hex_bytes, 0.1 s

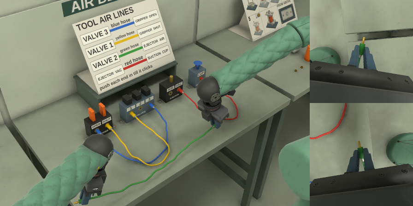R 228 950 1034, 22 95 21, 67 1 -74, 13. L -225 951 692, -29 95 -11, -36 -1 93, 12. Base. Camera 1038, 0 63 77, 100 1 0

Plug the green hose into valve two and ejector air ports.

82F845768822803791FF17987A674A7DC800852FF9800800800
